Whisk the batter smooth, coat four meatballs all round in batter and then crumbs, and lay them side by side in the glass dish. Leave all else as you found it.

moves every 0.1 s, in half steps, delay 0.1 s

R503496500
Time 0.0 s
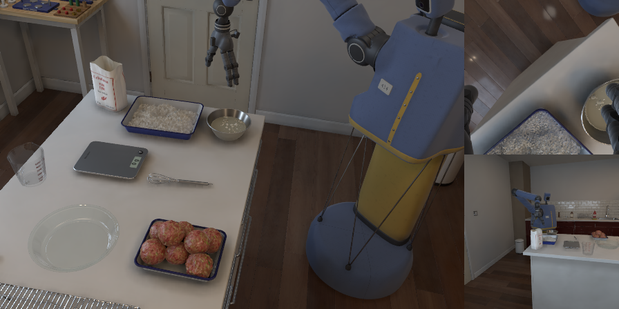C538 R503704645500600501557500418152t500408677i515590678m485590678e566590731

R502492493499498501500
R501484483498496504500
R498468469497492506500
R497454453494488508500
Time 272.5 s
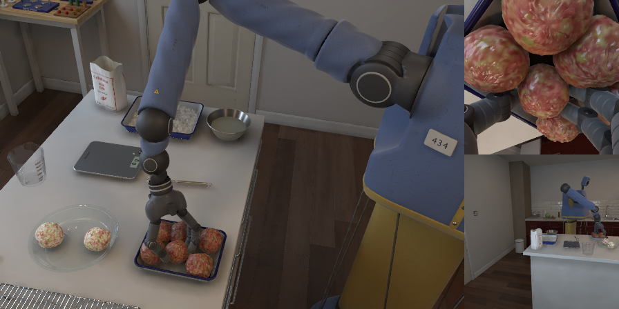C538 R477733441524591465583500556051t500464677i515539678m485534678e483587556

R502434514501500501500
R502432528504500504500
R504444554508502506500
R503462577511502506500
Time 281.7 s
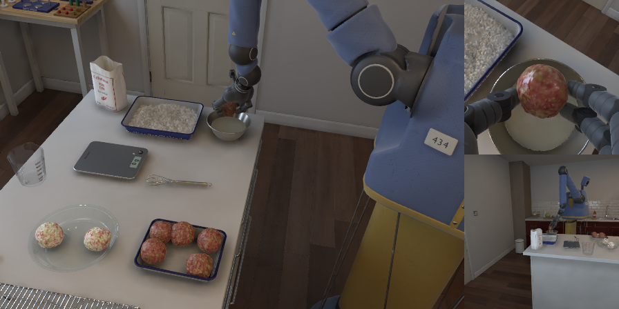C538 R512718597480584551593500536049t500465676i515538678m485533678e517534560

hold
hold
hold
hold
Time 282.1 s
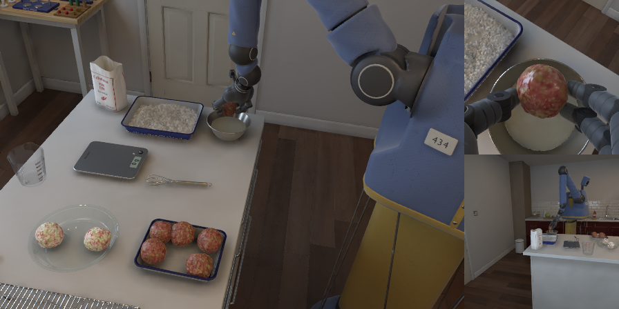C538 R512718597480584551593500536049t500465676i515538678m485533678e517534560

hold
hold
hold
hold
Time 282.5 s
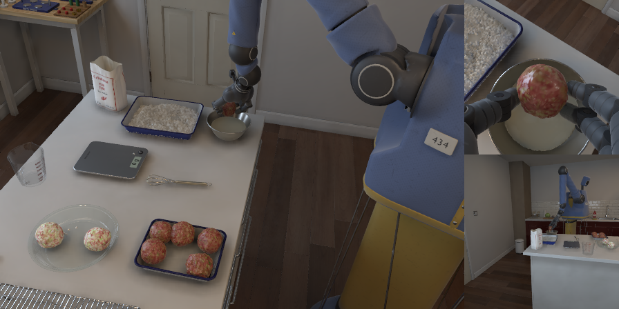C538 R512718597480584551593500536049t500465676i515538678m485533678e517534560

hold
hold
hold
hold
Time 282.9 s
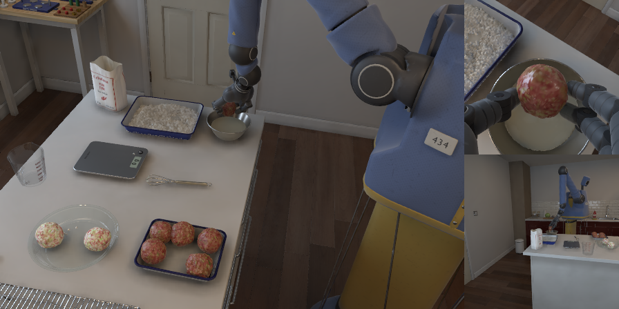C538 R512718597480584551593500536049t500465676i515538678m485533678e517534560

hold
hold
hold
hold
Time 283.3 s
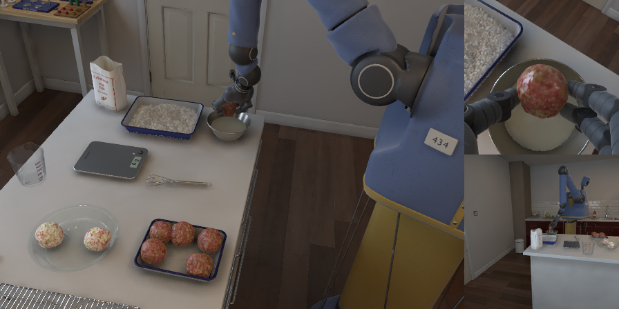C538 R512718597480584551593500536049t500465676i515538678m485533678e517534560

hold
hold
hold
hold
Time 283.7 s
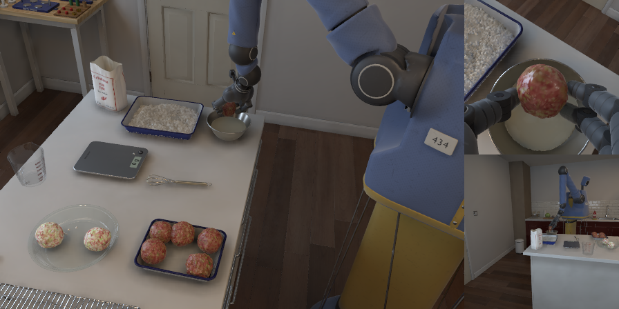C538 R512718597480584551593500536049t500465676i515538678m485533678e517534560

hold
hold
hold
hold
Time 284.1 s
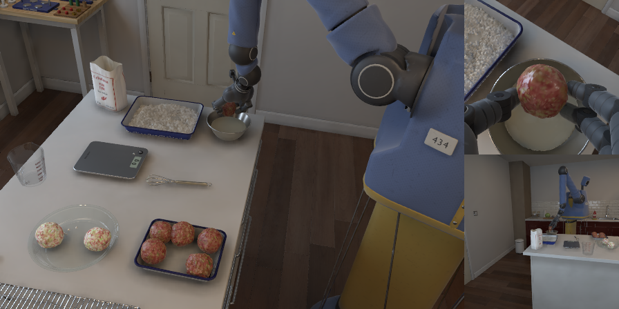C538 R512718597480584551593500536049t500465676i515538678m485533678e517534560

hold
hold
hold
hold
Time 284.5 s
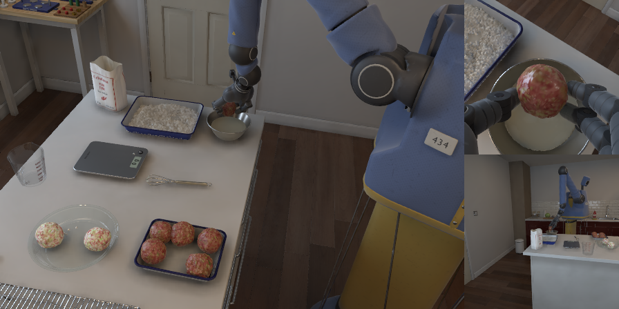C538 R512718597480584551593500536049t500465676i515538678m485533678e517534560

hold
hold
R501498499
R500506500503500503500
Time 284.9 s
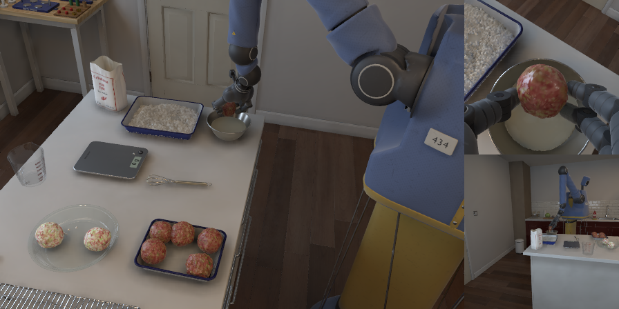C538 R512718597480584551593500536049t500465676i515538678m485533678e517534560

R499520501506500503500
R496540504511502503500
R491554505515502505500
R491560503514500506500
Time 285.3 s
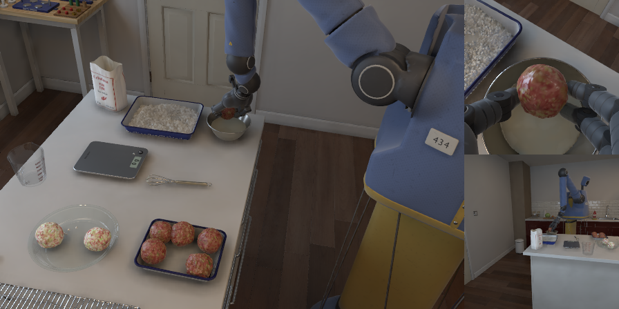C538 R511726598479580557593500536049t500465676i515538678m485533678e506547561

R496558501510500505500
R503544500
R506528500500500500500
R504506502492500497500
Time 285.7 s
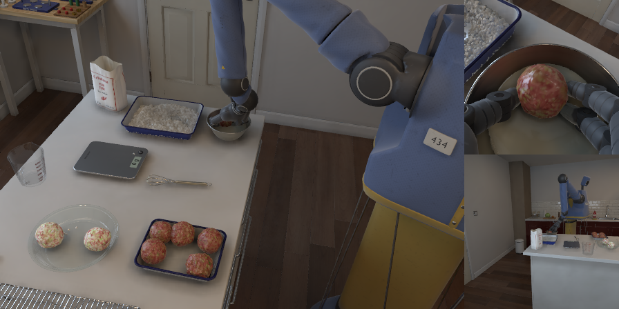C538 R510736599477577560593500536049t500465676i515538678m485533678e498561562

R503492503480500494500
R501482504464500487500e566416512
R500476506453500481500e581408520
R497476506446498480500e578424523
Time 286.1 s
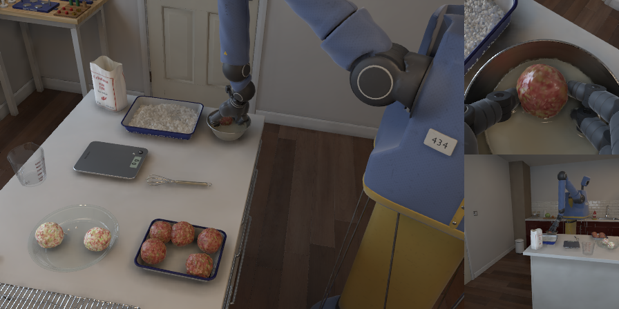C538 R510735599485590541594499535049t500465676i515538678m485533678e510546564

R497482506443498480500
R496488507441498481500
R496488507440500479500
R498490507440500477500
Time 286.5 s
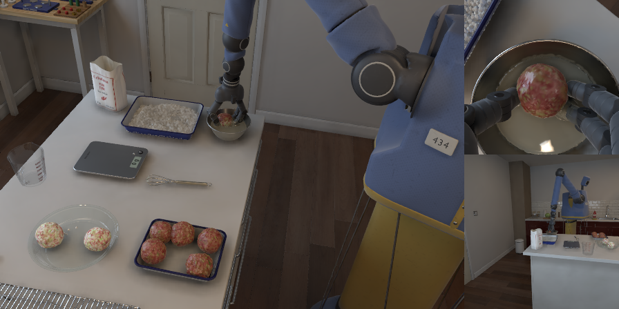C538 R510733599499600501594500535049t500465676i515538678m485533678e521539571

R500492506441498478500
R500494506447498481500
R501496504459498486500
R503498500475500491500
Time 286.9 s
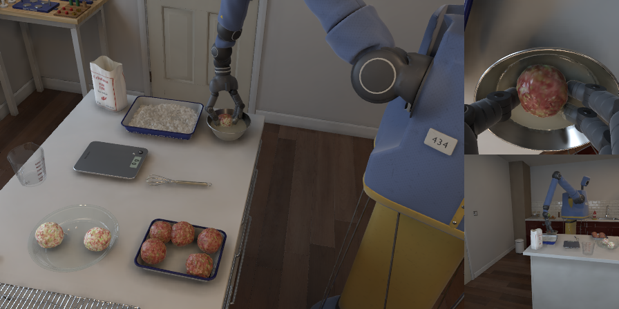C538 R510733600513593465593500536049t500465676i515538678m485533678e523549581

R501496499487500495500
hold
hold
hold
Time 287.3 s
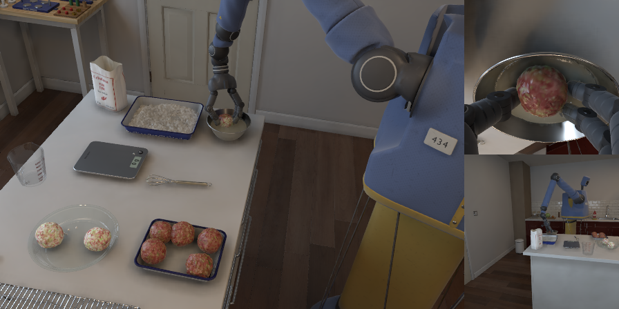C538 R510732600515590460593500536049t500465676i515538678m485533678e524551583

hold
hold
hold
R502496496
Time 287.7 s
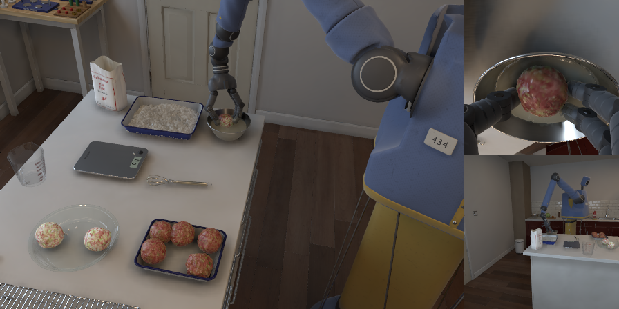C538 R510732600515590460593500536049t500465676i515538678m485533678e524551584

R502494493t500502500i500497500m500499500
Rt500496500i500502500m500505500
Rt500490500i500506500m500511500
Rt500490500i500507500m500512500
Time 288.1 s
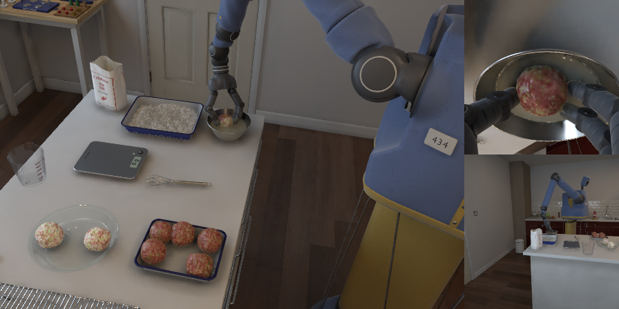C538 R510732599515591460593500536056t500461677i515540678m485537678e524551583

Rt500491500m500508500
R500496497t500496500
R500494497503500500500
R502486496511500503500
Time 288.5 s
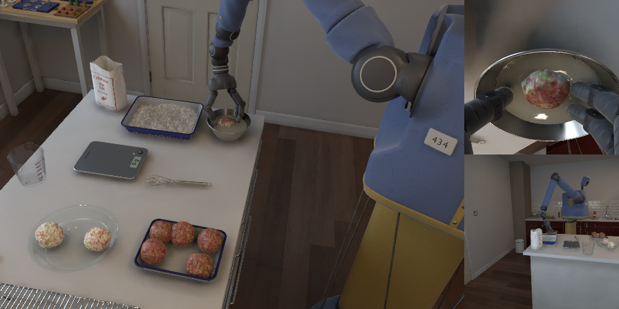C538 R510732599515591461593500536070t500453677i515545678m485545678e524550583

R503478494522500509500
R503478494539502516500e497446453
R502482490553502522500e491444440
R503488489560500523500e481456438
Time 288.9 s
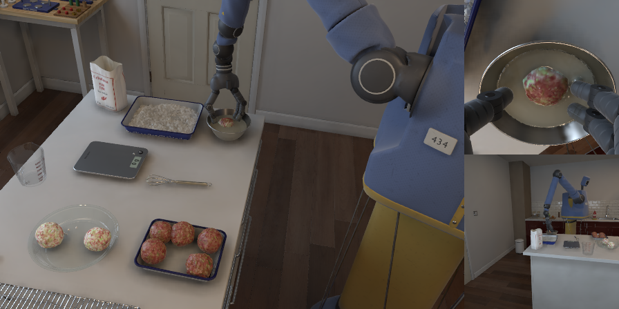C538 R510729599505599486593500536070t500453677i515545678m485545678e524538573

R505494490559500522500
R503500492557500520500
R502504493557500520500
R503510492557502520500
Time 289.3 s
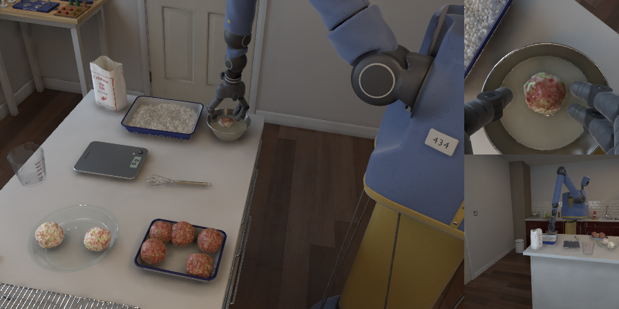C538 R510728599490596527593500536070t500453677i515545678m485545678e517536562

R504518493550500519500
R504530493535500514500
R503536494522500509500
R503530497514500506500
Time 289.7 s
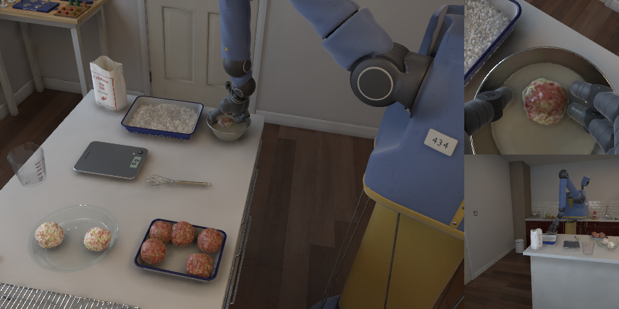C538 R510734598480583552593500536069t500453677i515545678m485545678e502551560

R503520497510500505500
hold
hold
Rt500497500
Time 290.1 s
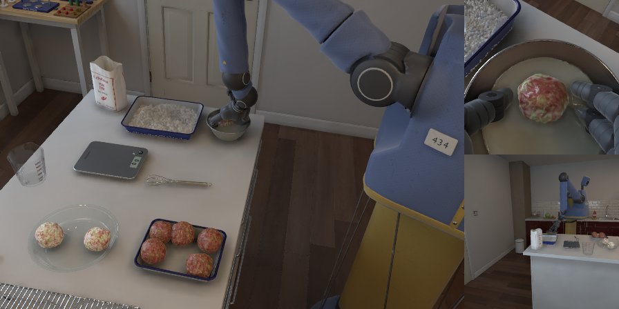C538 R510736598479581555593500536067t500456676i515545678m485545678e499556560

Rt500496501
hold
Rt500495501
hold
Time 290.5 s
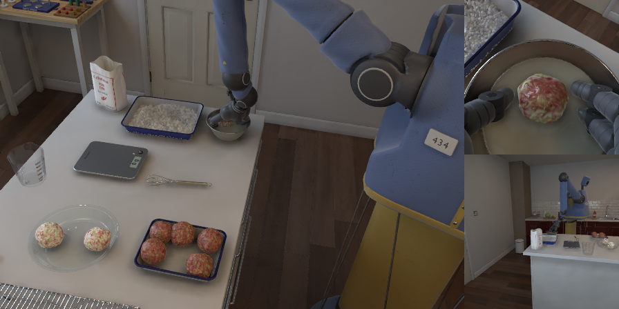C538 R510736598479581555593500536068t500455677i515545678m485545678e499556560

Rt500504500i500494499m500494500
Rt500511500i500488500m500488500
Rt500512500i500488500m500488500
Rt500511500i500488500m500488500
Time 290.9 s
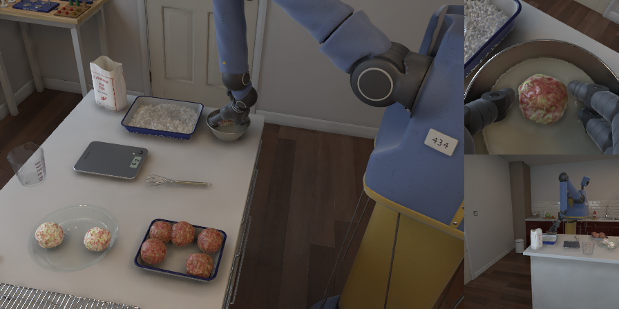C538 R510736598479581555593500536054t500462677i515538678m485538678e499557560

Rt500503499i500498499m500497499
Rt500506499i500496499m500495499
R503498500497500500500i500496499
R501494499496500498500
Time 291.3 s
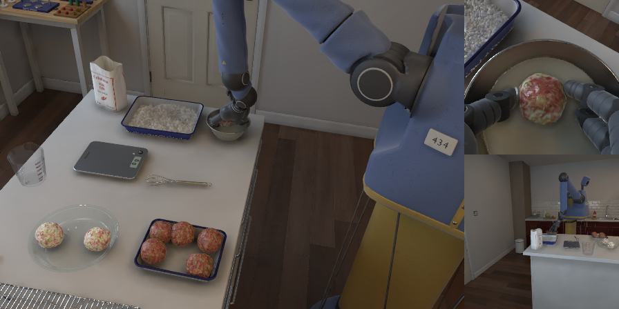C538 R510736598479581555593500536050t500464677i515536678m485536678e499556560

R503488497489500497500t500506499
R504484496475500491500
R504482496462500486500
R504486496451500483500
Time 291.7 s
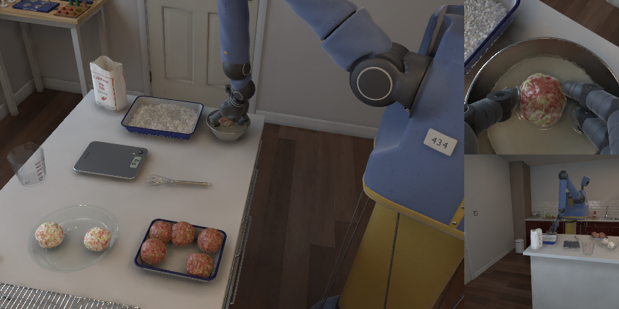C538 R511734597485590541593500536048t500465677i515535678m485536678e507546561

R503490497443500480500e561458533
R502492496439498478500
R502494496439498478500
R503496497437500476500
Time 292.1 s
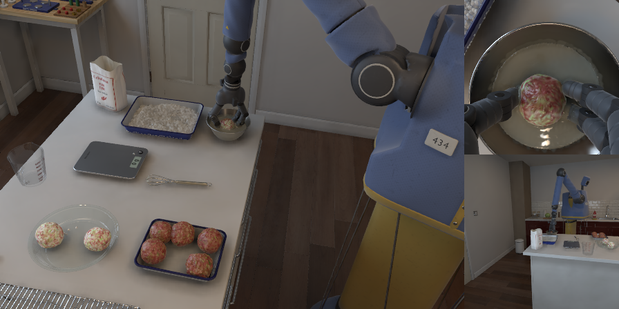C538 R511734595499600501593500536048t500465677i515535678m485536678e517540567

R503500494437500476500
R504500496441498478500
R504502496448498480500e494582561
R504502496453500481500
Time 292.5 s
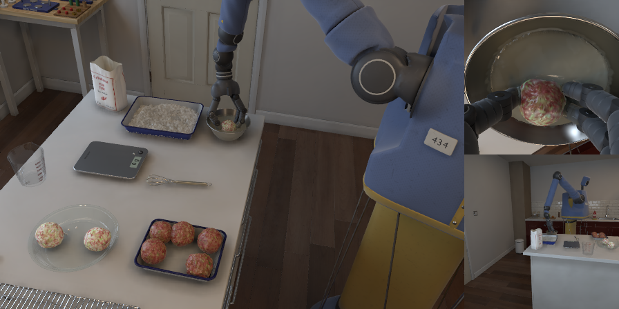C538 R512734593515590460593500536048t500465677i515534678m485536678e519551579

R504502493458500484500
R504504493464500487500e500586552
R504504493466500487500e491592544
R503508494469500488500e500592547
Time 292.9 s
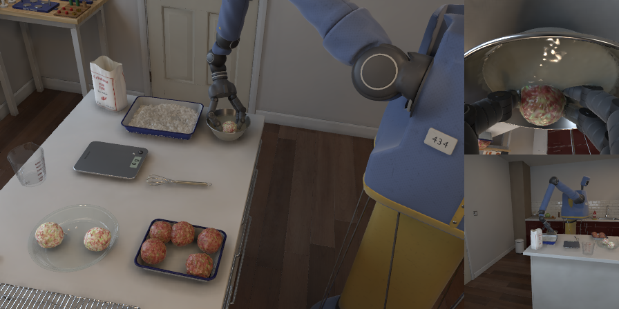C538 R513735592524574437593500536048t500465677i515534678m485536678e519567590

R502510496475500491500e517580550
R502504496485500495500e524552540
R502490496496500498500e520514522
R503476497507500502500e511480500
